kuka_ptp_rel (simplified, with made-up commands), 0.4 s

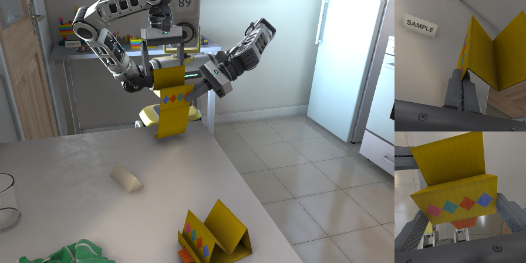R joints -22 146 55 85 -42 103 -143, 388 -207 235, 8 1 -100, 4 -100 -1, 98. L joints 130 2 -127 66 20 53 -57, 467 -163 165, -13 -86 -49, -95 -4 31, 1. Torso joints 230. Base. Camera 1303 -542 507, -80 39 -45, 44 90 1

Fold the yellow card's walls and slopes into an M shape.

R: PTP_REL {A1 -3.04, A2 -1.88, A3 0.60, A4 3.96, A5 -4.45, A6 -5.76, A7 1.50}
R: GRIP(87.8)
L: PTP_REL {A1 -5.19, A2 -0.96, A3 0.16, A4 -4.37, A5 -1.95, A6 1.22, A7 -1.65}
L: GRIP(0.0)
